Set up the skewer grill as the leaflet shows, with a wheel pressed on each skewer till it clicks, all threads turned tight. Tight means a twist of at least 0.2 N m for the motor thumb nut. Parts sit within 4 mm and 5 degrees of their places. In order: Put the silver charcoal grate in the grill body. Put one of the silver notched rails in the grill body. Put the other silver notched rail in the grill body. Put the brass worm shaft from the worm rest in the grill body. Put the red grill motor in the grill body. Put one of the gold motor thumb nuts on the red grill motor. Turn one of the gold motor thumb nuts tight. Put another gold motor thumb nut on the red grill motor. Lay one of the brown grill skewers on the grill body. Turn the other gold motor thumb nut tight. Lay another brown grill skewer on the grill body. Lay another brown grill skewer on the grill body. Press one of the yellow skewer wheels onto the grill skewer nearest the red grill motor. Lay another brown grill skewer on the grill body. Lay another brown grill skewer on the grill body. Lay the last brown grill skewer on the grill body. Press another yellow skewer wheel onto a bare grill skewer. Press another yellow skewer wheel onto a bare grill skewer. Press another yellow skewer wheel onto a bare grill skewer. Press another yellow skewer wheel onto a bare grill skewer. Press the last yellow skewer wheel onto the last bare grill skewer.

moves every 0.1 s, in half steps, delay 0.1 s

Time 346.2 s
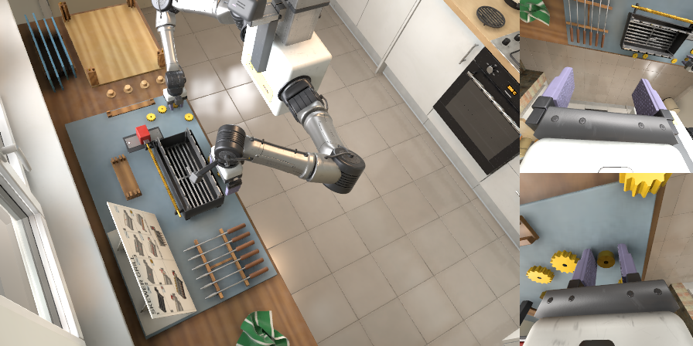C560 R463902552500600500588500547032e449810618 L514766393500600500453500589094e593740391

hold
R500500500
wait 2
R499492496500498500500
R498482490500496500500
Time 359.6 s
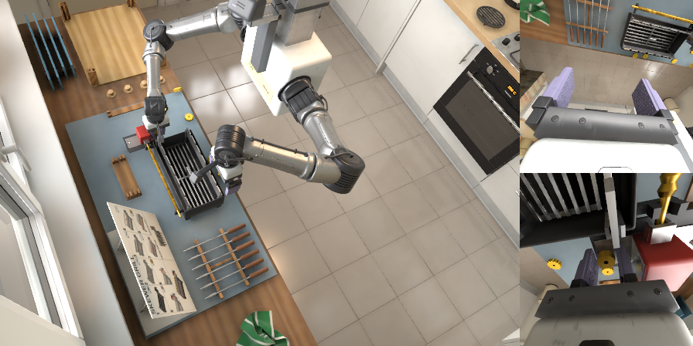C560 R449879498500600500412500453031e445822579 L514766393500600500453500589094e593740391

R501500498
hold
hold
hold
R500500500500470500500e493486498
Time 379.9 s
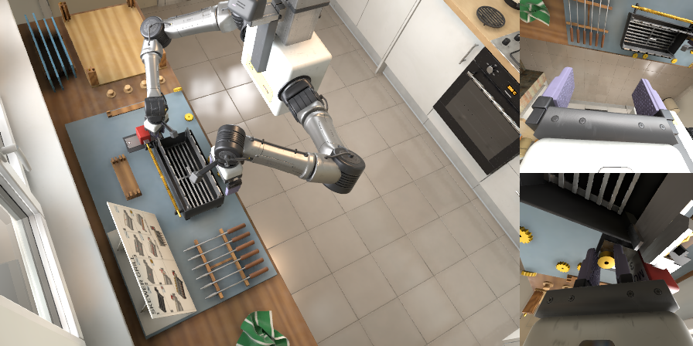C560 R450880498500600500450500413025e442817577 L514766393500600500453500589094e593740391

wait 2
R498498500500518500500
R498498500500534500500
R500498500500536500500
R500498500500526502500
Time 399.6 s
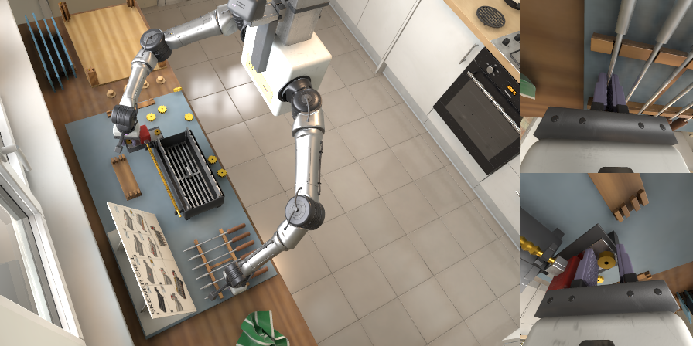C560 R423879484500600500400500494031e444818561 L535900346500600500453500589005e582798382

R500500500500408500500
R500500500500392500500
R500500500500384500500
R500500500500384500500
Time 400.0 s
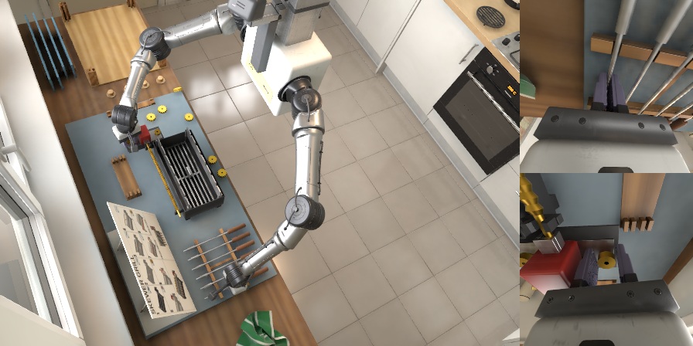C560 R423879484500600500425500433031e444816561 L535900346500600500454500589005e582798382

R500500500500382500500
R500500498500382500500
R500500500500382500500
R500500500500384500500
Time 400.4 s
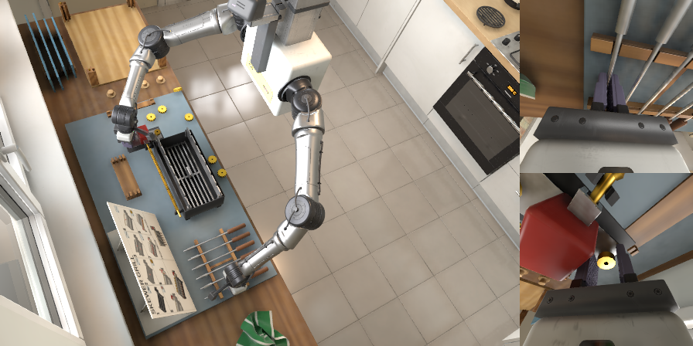C560 R423879484500600500499500400031e443813560 L535900346500600500454500589005e582798382

R500500500500382500500
R500500498500382500500
R500500500500382500500
R500498500500382500500
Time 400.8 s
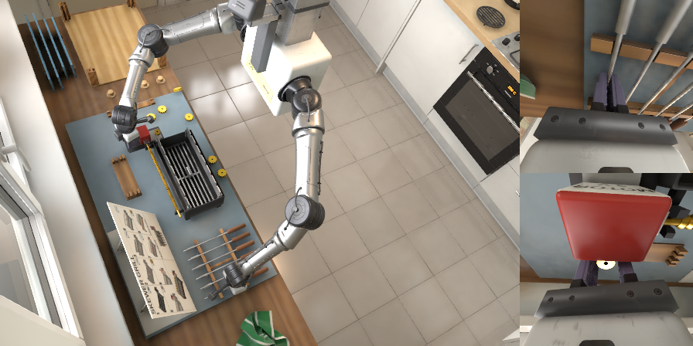C560 R423879484500600500573500432031e442811560 L535900346500600500454500589005e582798382

R500498500500382500500
R500500500500382500500
R500500500500384500500
R500500500500384500500
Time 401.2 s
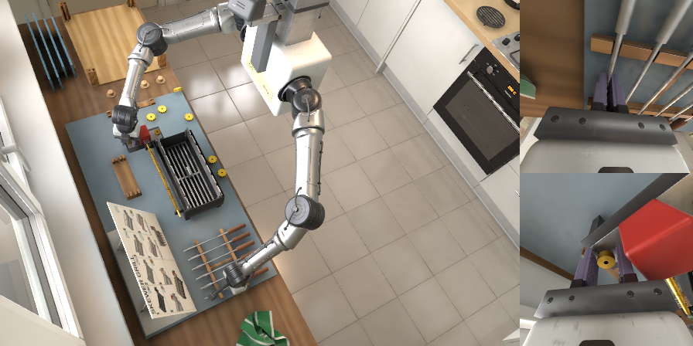C560 R423879484500600500600500510031e441808560 L535900346500600500454500589005e582798382

R500500500500382500500
R500500500500382500500
R500500500500382500500
R500500500500382500500
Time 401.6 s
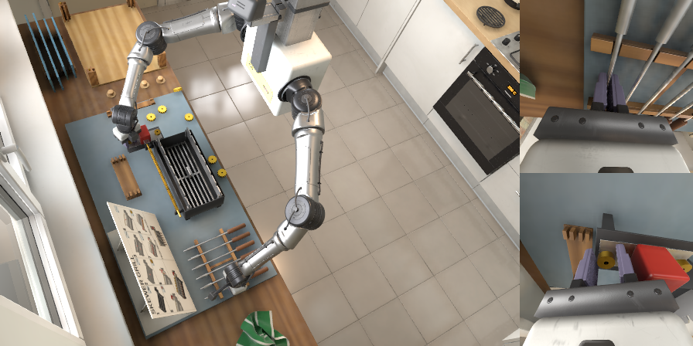C560 R423879484500600500560500580031e441807559 L535900346500600500454500589005e582798382

R500500500500382500500
R500500500500382500500
R500500498500382500500
R500500498500384500500
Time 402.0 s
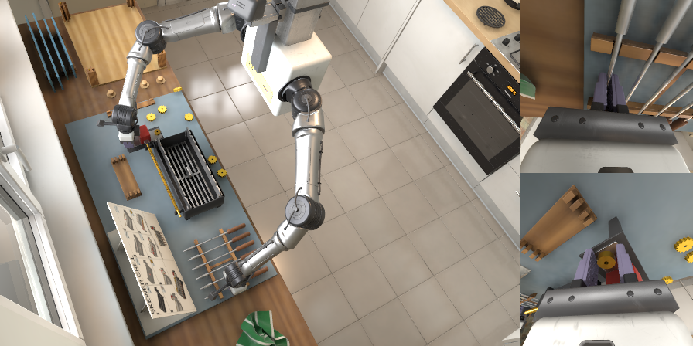C560 R423879484500600500481500598031e441805559 L535900346500600500454500589005e582798382

R500500500500382500500
R500500502500388500487
R500500502500412500500
R500500500500446500500
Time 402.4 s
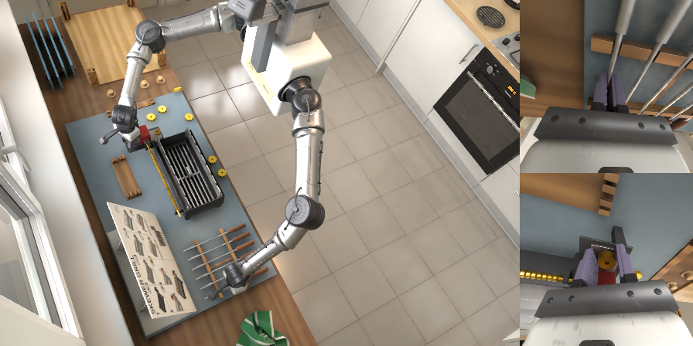C560 R423879484500600499416501554031e440804559 L535900346500600500454500589005e582798382

R500500500500488500500e499492496
R500500498500526500500
R500500498500568500500
R500500498500600500500
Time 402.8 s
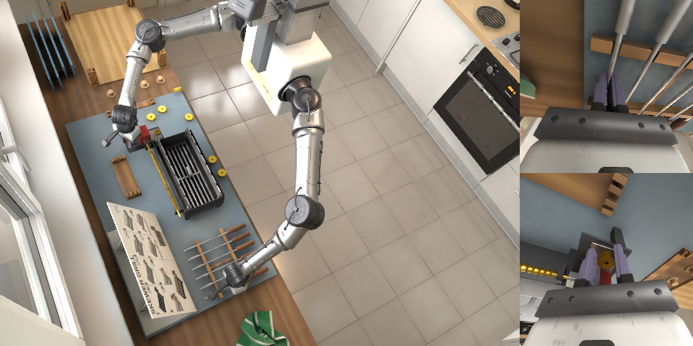C560 R423879484500600500415500553025e440803558 L535900346500600500454500589005e582798382

R500500498500616500490
R500500498500618500500
R500500498500618500500
R500500498500618500500
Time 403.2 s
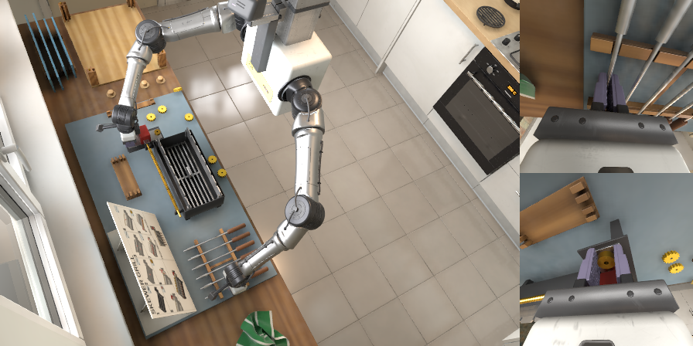C560 R423879484500600500480500598025e440804559 L535900346500600500454500589005e582798382

R500500500500618500500
R500500500500618500500
R500500500500618498500
R500500500500618498500
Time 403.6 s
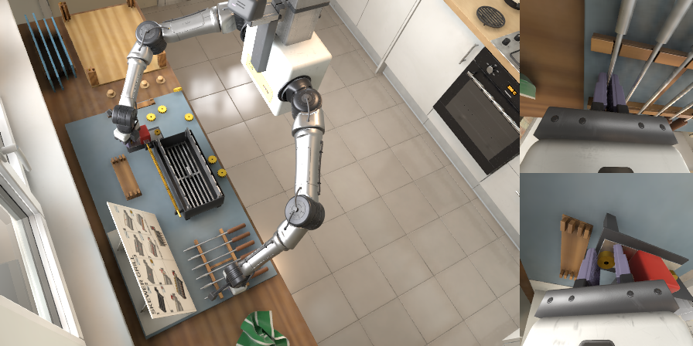C560 R423879484500600500559500581025e441806559 L535900346500600500453500589005e582798382

R500498500500618500500
R500498500500618500500
R500498500500618500500
R500498500500618500500
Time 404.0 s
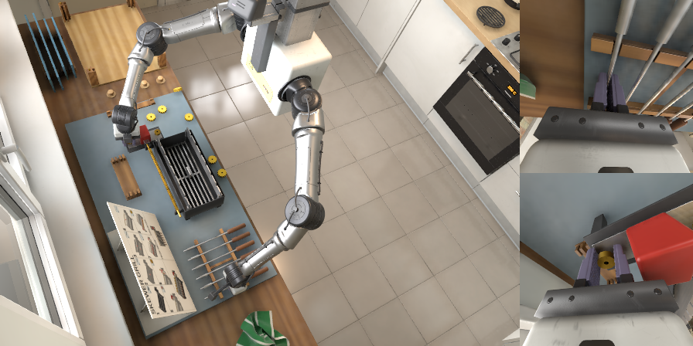C560 R423879484500600500599500510025e441808559 L535900346500600500453500589005e582798382

R502498500500618498500e500504502
R502498500500618498500
R502498500500618500500
R502498500500618500500
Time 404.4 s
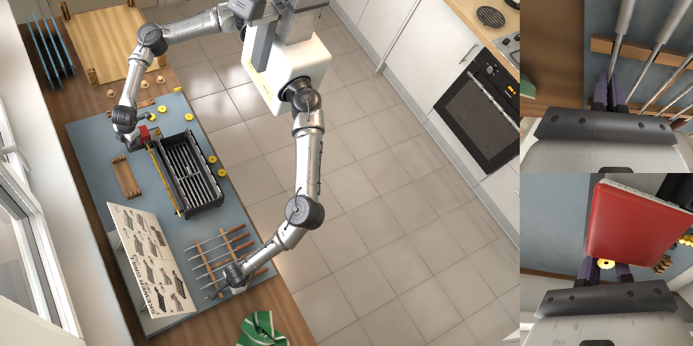C560 R423879484500600500574500433025e442809560 L535900346500600500454500589005e582798382

R502498500500618500500
R502498500500616500500
R502498500498618500500
R502498500498618500500
